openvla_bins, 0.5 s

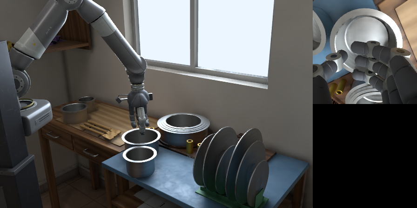R -74 104 1473, 6 96 26, -21 -25 95, 16, tips 0 -48 176, 30 -15 156, 0 -9 162, -30 -14 156. Base. Camera 721, -4 -94 -34

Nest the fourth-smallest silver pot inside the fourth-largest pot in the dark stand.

130 170 143 128 129 128 27 128 128 128 128 127 126 128 128 128 128 127 126 128 128 128
